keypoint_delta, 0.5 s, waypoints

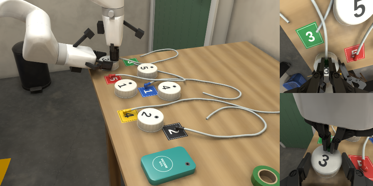R -124 474 902, 87 33 36, 38 0 -92, 73. L -86 447 907, 0 100 0, -4 0 -100, 10. Camera 503, 1 57 82, 100 -2 0

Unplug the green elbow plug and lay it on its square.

R497510497503503488494502511 L501495501503499510502499491
